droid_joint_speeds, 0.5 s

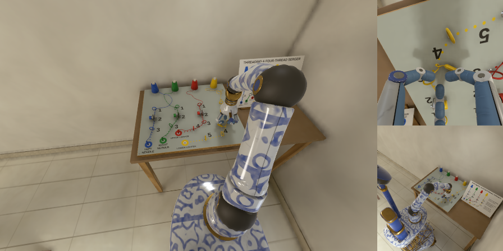R joints 26 29 13 102 -10 51 -56, 503 -129 817, -1 -2 -100, 66 75 -3, 22, tips 0 -19 132, 16 10 132, -17 9 133. Torso joints 408. Base. Head -6 51. Camera 15 142 1426, 62 -7 -78, -11 -99 0

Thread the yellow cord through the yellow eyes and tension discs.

[-0.25, 0.01, -0.21, -0.03, -0.03, 0.06, 0.77, 0.84, 0.000, 0.000, 0.000, 0.000, 0.000, 0.000, 0.000, 0.000, 0.000, 0.000, 0.000, 0.000, 0.000, 0.00, 0.00]
